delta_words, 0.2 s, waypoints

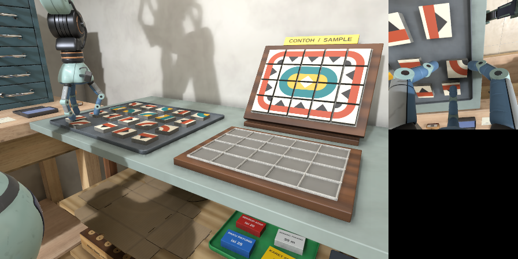R -352 181 730, 0 100 1, -96 0 -27, 65, tips 0 -41 146, 35 20 147, -35 20 147. Base. Camera 229, 0 31 95, 100 1 0

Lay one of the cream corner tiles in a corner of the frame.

R left 3 near 1 ccw 9 close 1t500500500i500500500m500500500 B500500500
